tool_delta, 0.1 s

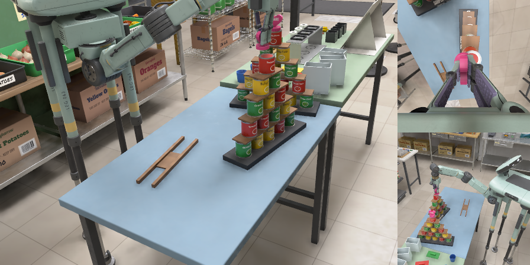R 179 381 1296, -1 100 1, 72 1 -69, 11. Base. Camera 769, -4 48 87, 100 8 0

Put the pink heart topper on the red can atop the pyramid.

R496517500499500500489 B500500500
